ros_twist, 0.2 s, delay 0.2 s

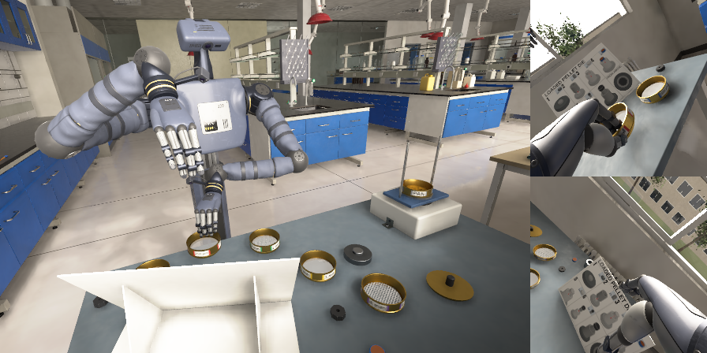R 556 -234 402, 0 0 -100, 100 0 0, 96, tips 15 -12 123, 21 106 124, 4 106 125, -13 107 122, -28 104 102. L 333 -171 78, 25 -21 -95, -72 61 -32, 0, tips 16 -39 124, 20 -55 126, 4 -51 124, -12 -50 122, -28 -57 109. Base. Camera 1094 -362 574, -80 47 -38, 52 85 -5

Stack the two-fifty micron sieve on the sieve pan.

right_twist: {linear: {x: 0.000, y: 0.000, z: 0.000}, angular: {x: 0.00, y: 0.00, z: 0.00}}
right_gripper: {position: 0.096}
right_thumb: {thumb_x: 0.000, thumb_y: 0.000, thumb_z: 0.000}
right_index: {index_x: 0.000, index_y: 0.000, index_z: 0.000}
right_middle: {middle_x: 0.000, middle_y: 0.000, middle_z: 0.000}
right_ring: {ring_x: 0.000, ring_y: 0.000, ring_z: 0.000}
right_little: {little_x: 0.000, little_y: 0.000, little_z: 0.000}
left_twist: {linear: {x: 0.000, y: 0.000, z: 0.000}, angular: {x: 0.00, y: 0.00, z: 0.00}}
left_gripper: {position: 0.000}
left_thumb: {thumb_x: 0.000, thumb_y: 0.000, thumb_z: 0.000}
left_index: {index_x: 0.000, index_y: 0.000, index_z: 0.000}
left_middle: {middle_x: 0.000, middle_y: 0.000, middle_z: 0.000}
left_ring: {ring_x: 0.000, ring_y: 0.000, ring_z: 0.000}
left_little: {little_x: 0.000, little_y: 0.000, little_z: 0.000}
cmd_vel: {linear: {x: 0.000, y: 0.000}, angular: {z: 0.00}}
